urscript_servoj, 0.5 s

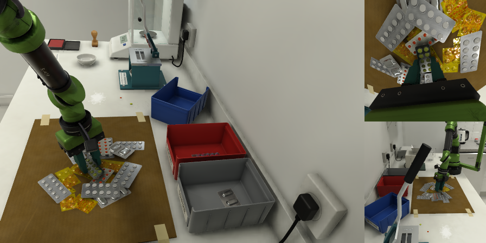R joints -16 28 8 118 -29 36 -48, 365 127 17, 12 -7 -99, -97 20 -13, 29. Camera 27 -295 539, 73 37 -58, 52 -84 12
servoj([-0.2833, 0.4944, 0.1332, 2.0522, -0.5048, 0.6289, -0.8373])
rq_move(177)

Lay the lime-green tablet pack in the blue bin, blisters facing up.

servoj([-0.2845, 0.4997, 0.1318, 2.0523, -0.5057, 0.6232, -0.8330])
rq_move(188)
